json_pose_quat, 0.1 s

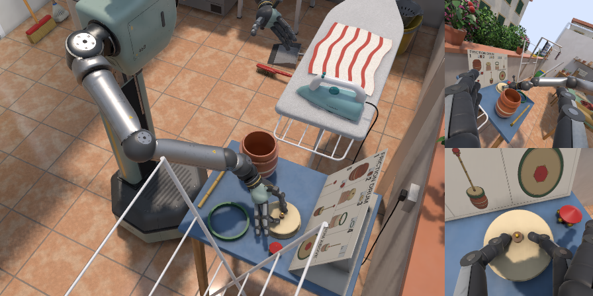R 763 -145 47, 73 -2 -68, -3 -100 0, 31, tips 0 -25 145, 23 103 129, 0 23 146, -23 103 129. L 466 258 414, 63 -77 -7, -70 -60 39, 126, tips 0 76 145, 23 -74 147, 0 -74 147, -23 -74 147. Base. Camera 1017 -853 1364, -35 50 -79, 83 56 -1
{"right": {"position": [0.763, -0.145, 0.047], "rotation": [0.004, 0.918, -0.012, 0.397], "gripper": 0.031, "thumb": [0.000, -0.025, 0.145], "index": [0.023, 0.103, 0.129], "middle": [0.000, 0.023, 0.146], "ring": [-0.023, 0.103, 0.129]}, "left": {"position": [0.466, 0.258, 0.414], "rotation": [0.409, 0.710, -0.177, 0.546], "gripper": 0.126, "thumb": [0.000, 0.076, 0.145], "index": [0.023, -0.074, 0.147], "middle": [0.000, -0.074, 0.147], "ring": [-0.023, -0.074, 0.147]}, "base": [0.000, 0.000, 0.000]}

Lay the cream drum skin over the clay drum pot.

{"right": {"position": [0.763, -0.144, 0.047], "gripper": 0.022, "thumb": [0.000, -0.021, 0.145], "middle": [0.000, 0.018, 0.146]}, "left": {"position": [0.467, 0.259, 0.414]}}
